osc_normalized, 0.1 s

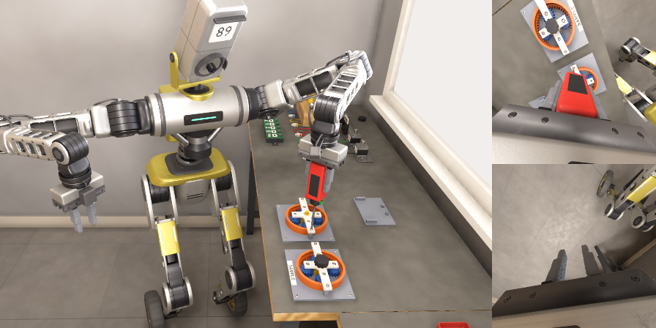R 289 -360 117, 0 0 -100, -54 84 0, 30. L 417 215 192, 1 1 -100, -86 -52 -1, 42. Base. Camera 1166 -314 773, -79 34 -51, 37 93 4

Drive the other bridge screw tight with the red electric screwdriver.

[0.000, 0.000, 0.000, 0.000, 0.000, 0.000, 0.46, 0.000, 0.000, 0.000, 0.000, 0.000, 0.000, 0.42, 0.000, 0.000, 0.000]
